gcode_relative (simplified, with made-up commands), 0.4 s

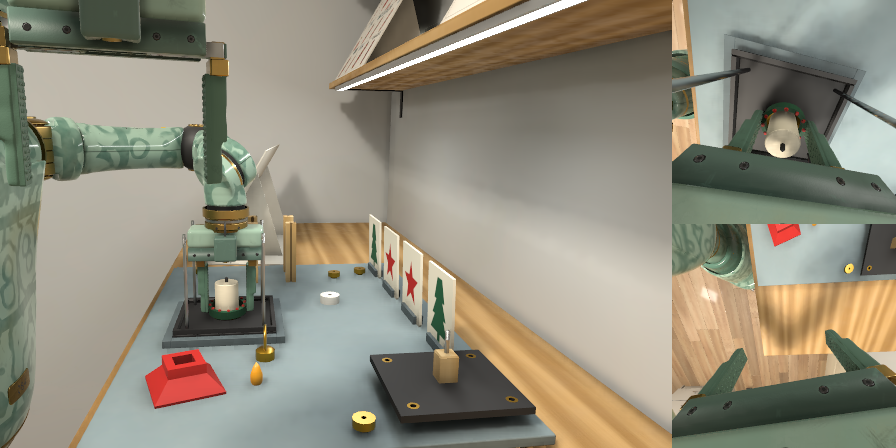R 362 -301 293, -1 1 -100, 98 18 -1, 110. L 412 128 47, 0 1 -100, 100 -1 0, 58. Base. Camera 447 -678 322, 16 97 -18, 99 -16 2

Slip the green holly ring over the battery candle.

T2 G91 G1 X-0.5 Y-0.1 Z-2.6 A0.0 B0.0 C0.0 S48.2
